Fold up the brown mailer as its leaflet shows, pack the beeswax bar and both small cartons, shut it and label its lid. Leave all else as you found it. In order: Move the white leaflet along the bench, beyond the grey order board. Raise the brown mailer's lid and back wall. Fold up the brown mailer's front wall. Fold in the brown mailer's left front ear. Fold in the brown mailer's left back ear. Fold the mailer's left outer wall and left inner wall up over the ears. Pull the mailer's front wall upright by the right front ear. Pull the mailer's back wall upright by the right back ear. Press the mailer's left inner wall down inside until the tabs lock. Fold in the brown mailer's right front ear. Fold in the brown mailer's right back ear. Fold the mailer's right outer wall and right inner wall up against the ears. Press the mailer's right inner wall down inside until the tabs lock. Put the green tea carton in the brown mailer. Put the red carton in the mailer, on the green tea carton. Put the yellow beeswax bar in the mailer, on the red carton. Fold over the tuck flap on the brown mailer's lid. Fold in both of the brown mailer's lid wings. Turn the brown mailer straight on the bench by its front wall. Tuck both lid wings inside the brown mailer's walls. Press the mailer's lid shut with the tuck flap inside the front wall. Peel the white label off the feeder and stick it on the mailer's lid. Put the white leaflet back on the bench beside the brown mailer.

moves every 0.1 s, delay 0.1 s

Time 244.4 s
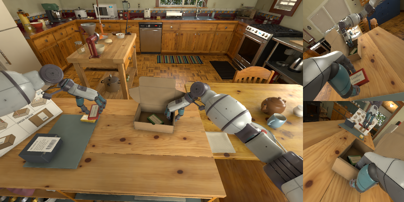C541 R530655386500600500400500510003t521547652i529571654m506570651e609613290 L419628374501600500403501476045t521477653i530413654m506410654e334566276 E509541

L556501507501487499500
L556501507501487499500
L557501508501487499500e519515526
L557501507501487499500
L557500507501487500500
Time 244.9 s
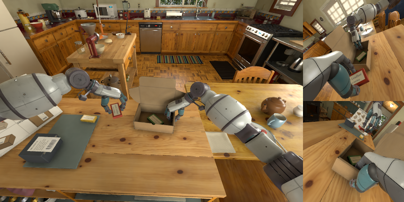C541 R530656386500600499400500510003t521547652i529571654m506570651e609613290 L449629379501600501411501454045t521477653i530413654m506410654e342575288 E509541

L556502507500486500500
L557501507501486500500
L557501507501487500500
L557501507501487500500
L556501507501487499500e542519531
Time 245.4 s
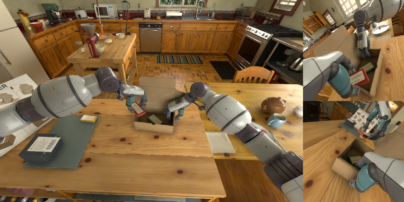C541 R530656386500600500400500510003t521547652i529571654m506570651e609613290 L478629382501600501425501434045t521477653i530413654m506410654e358585304 E509541

L553504507501488500500e543518528
L542513506501490500500e537518520
L530523504501493500500
L515535502501496500500
L505542501
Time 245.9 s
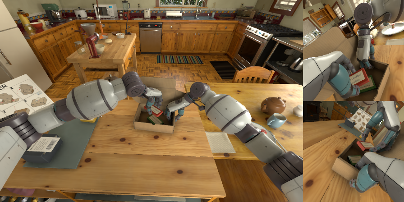C541 R530656386500600499400500510003t521547652i529571654m506570651e608613290 L499636385501600501438501422045t521477653i530413654m506410654e377595317 E509541

L500545500
L499542500
L499532500e500510494
L500521500
L500510500
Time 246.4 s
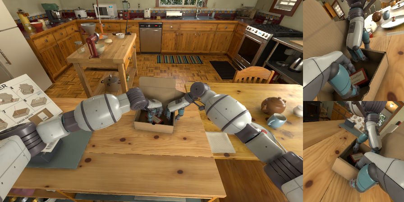C541 R530656386500600500400500510003t521547652i529571654m506570651e609613290 L500655385501600502438502421045t521477653i530413654m506410654e380604313 E509541

L500506499
hold
Rt500521492
L500500501
hold
hold
